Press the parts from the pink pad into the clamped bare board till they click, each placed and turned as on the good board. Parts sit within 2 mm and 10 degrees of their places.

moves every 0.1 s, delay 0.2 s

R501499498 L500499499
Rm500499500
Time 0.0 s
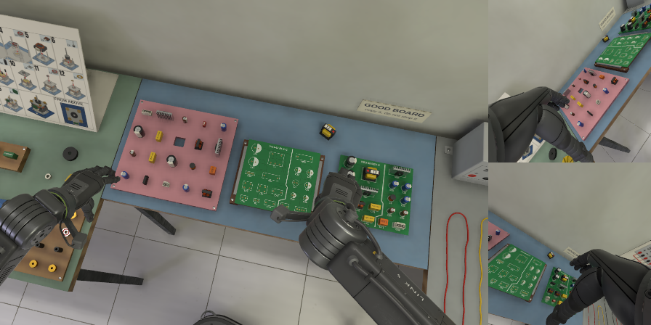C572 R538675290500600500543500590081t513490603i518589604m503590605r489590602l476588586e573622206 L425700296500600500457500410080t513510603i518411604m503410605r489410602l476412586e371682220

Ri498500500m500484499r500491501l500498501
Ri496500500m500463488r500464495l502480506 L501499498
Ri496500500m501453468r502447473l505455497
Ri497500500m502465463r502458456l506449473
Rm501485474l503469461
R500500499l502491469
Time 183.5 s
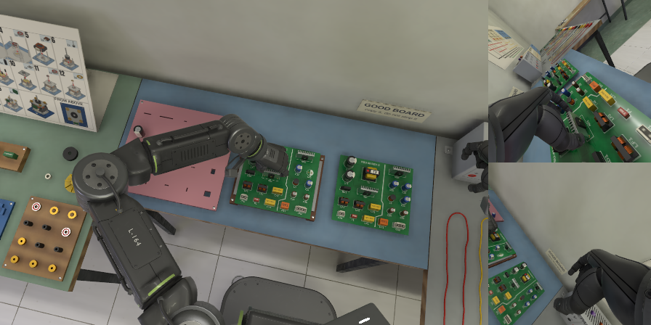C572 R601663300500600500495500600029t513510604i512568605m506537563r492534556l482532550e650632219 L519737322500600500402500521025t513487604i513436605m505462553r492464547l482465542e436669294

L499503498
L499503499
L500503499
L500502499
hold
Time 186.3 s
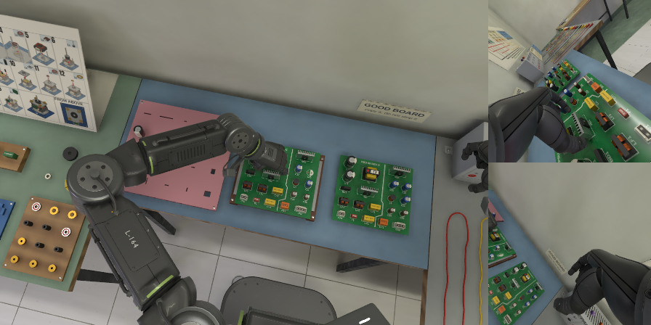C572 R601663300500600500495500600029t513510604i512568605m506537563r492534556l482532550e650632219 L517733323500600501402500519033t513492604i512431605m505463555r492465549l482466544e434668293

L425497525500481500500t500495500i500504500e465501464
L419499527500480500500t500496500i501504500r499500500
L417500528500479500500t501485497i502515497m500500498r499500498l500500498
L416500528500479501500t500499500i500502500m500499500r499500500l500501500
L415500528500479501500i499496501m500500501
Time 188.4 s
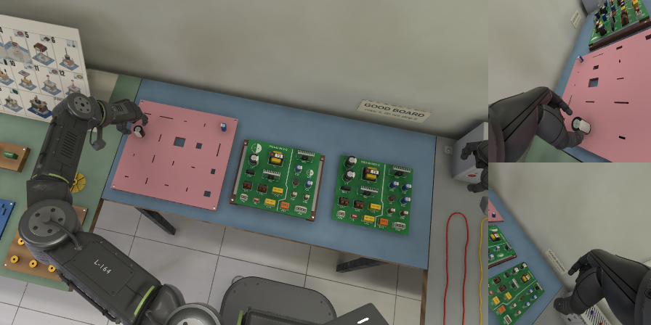C572 R600663300500600500495500600029t513510604i512568605m506537563r492534556l482532550e650632219 L428737353500600500416500446020t513483604i512438606m505464562r491467556l482467550e416673273

hold
L502499499
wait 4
L499503499
L499507500
L499509500
L500509500t500498501i500504500
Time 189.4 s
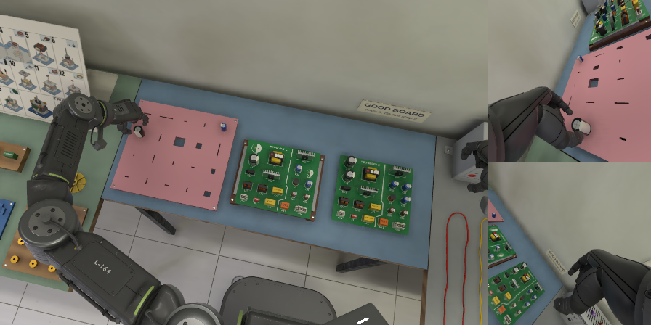C572 R600663300500600500495500600029t513510604i512568605m506537563r492534556l482532550e650632219 L428738353500600500416500446020t513483604i512438606m505464562r491467556l482467550e416673273

L500507499t500496501i500506500
L501504499t500495500i500506500
Lt500494500i500506500
Lt500494500i501506500
Lt500498499i501503499
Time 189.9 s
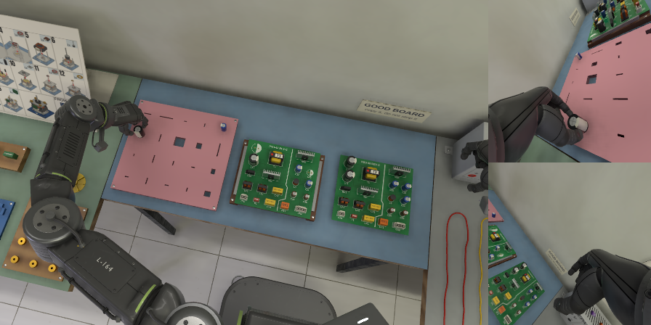C572 R600663300500600500495500600029t513510604i512568605m506537563r492534556l482532550e650632219 L428741354500600500416500445013t513479605i513443606m505464562r491467556l482467550e417674274

L501499499t500493498i501508498m500500499r500500499l501500499
L502495499500499500500t501488496i502512496m500500497r500500497l501500498
L505488498500497500500t501487496i501513496
L517478496500490500500t501486497i502514496m500500497l501500498
L532470494500482501500m500500497r500500498l501500498
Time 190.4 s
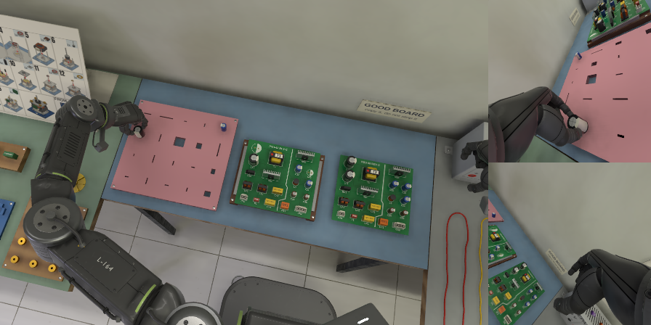C572 R600663300500600500495500600029t513510604i512568605m506537563r492534556l482532550e650632219 L428741354500600500416500445011t513478604i513445606m505464561r491467554l482467549e417674274

L551465491500471501500r500500498
L568464489500463500500m500500497r500500498l500500498
L579470488501457499500
L585476488502455499500m500500497r500500498l500500498e502491502
L587485487502453499500e511487520
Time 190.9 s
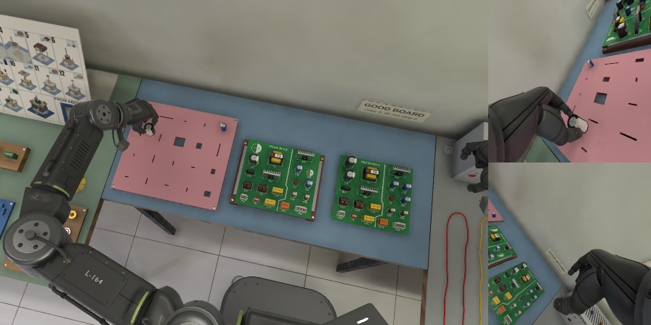C572 R600663300500600500495500600029t513510604i512568605m506537563r492534556l482532550e650632219 L440732352498600498432497426010t513478605i513446606m506463557r492467551l483467546e412670266

L588490488502452499500
L588494488503451498500t502487496m500499499r500499498l500499499
L587495488503451499500
L587497488503451499500e570480574
L586498487502453499500e587469573
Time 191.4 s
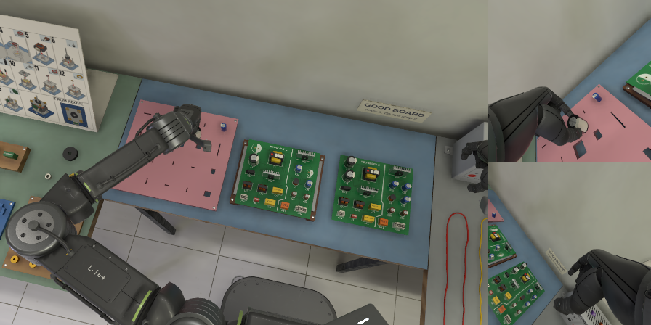C572 R600663300500600500495500600029t513510604i512568605m506537563r492534556l482532550e650632219 L476726346499600497492497400011t513478605i513446606m506463553r492466549l482466544e420665278

L575500489502458500500e596459562
L561502490502465501500e591458545
L540507493502476501500r500499499l500499499e573467528
L523514495501486500500e552479516
L509520497501493500500e534488509
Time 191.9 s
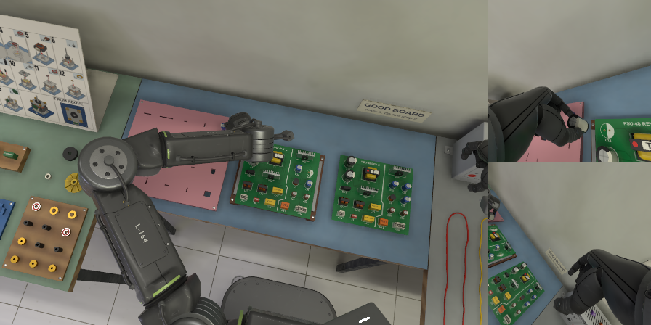C572 R601663300500600500495500600029t513510604i512568605m506537563r492534556l482532550e650632219 L505727343500600499546499411011t513478604i513446606m506462553r492466548l482466544e451652300

L502524499e523499507
L500522499r500499500
L500518499
L499512499
hold
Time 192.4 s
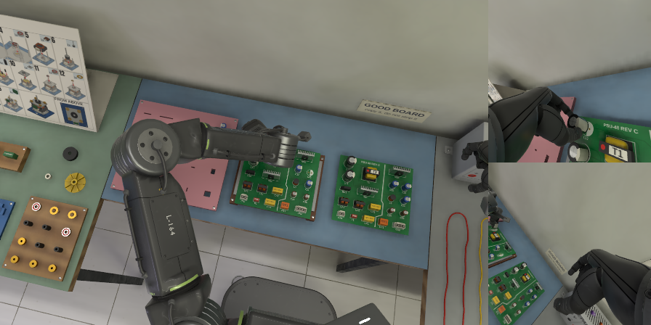C572 R601663300500600500495500600029t513510604i512568605m506537563r492534556l482532550e650632219 L509733342500600500554500416011t513478604i513446606m506462553r492465547l482465543e460650303

hold
hold
hold
hold
L500499499
hold
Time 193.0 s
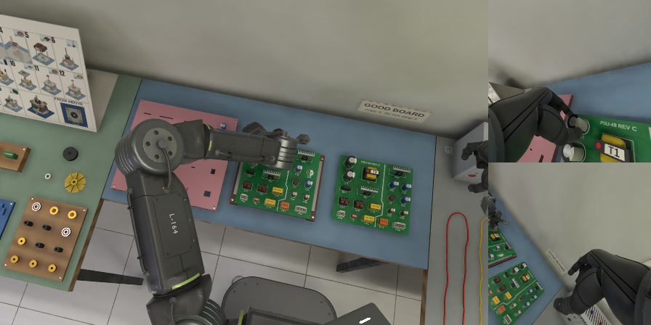C572 R601663300500600500495500600029t513510604i512568605m506537563r492534556l482532550e650632219 L509737342500600500554500416011t513478604i513446606m506462553r492464547l482465543e461651303

L499499499
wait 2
L498500499
L498501500501501501500
L498502500
L499503500
L499503499501500500500
L499503499
L499502499
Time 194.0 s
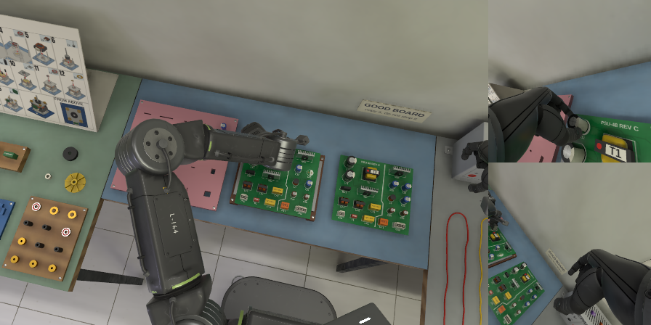C572 R601663300500600500495500600029t513510604i512568605m506537563r492534556l482532550e650632219 L509737342499600501553501415011t513478604i513446606m506462553r492464547l482465543e461652304

hold
hold
L499502499t502484495i502516494
L499503499t503476492i504524490
L499505499t503474490i504526488
L499507499t503473490
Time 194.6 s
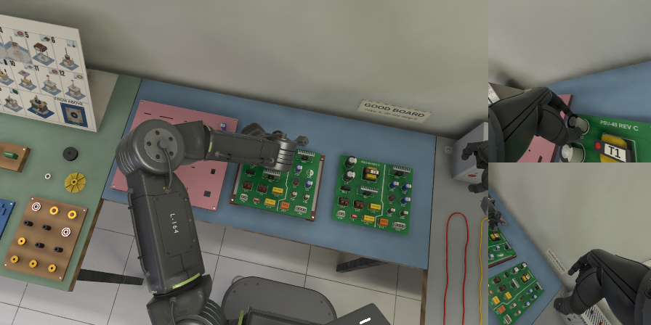C572 R601663300500600500495500600029t513510604i512568605m506537563r492534556l482532550e650632219 L509738342499600501554501416011t514478604i513446605m506462553r492464547l482465543e461652304

L500509499
L500510500t503474490
L500510500
hold
L499509500t502474490
